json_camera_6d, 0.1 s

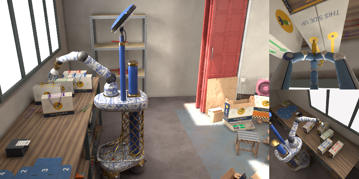R -858 -90 2488, -46 79 40, -60 6 -80, 0, tips 0 -8 133, 7 5 134, -6 4 132. Base. Camera 1039, -1 -93 -36
{"arm": {"position": [-0.858, -0.090, 2.488], "rotation": [0.655, 0.605, -0.452, -0.603, 0.058, -0.796], "gripper": 0.000, "thumb": [0.000, -0.008, 0.133], "index": [0.007, 0.005, 0.134], "middle": [-0.006, 0.004, 0.132]}, "base": [0.000, 0.000, 0.000]}

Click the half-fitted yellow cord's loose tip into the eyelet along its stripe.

{"arm": {"position": [-0.854, -0.089, 2.488], "rotation": [0.656, 0.604, -0.453, -0.603, 0.059, -0.795], "gripper": 0.000, "thumb": [0.000, -0.004, 0.130], "index": [0.001, 0.001, 0.130], "middle": [-0.004, 0.002, 0.130]}, "base": [0.000, 0.000, 0.000]}
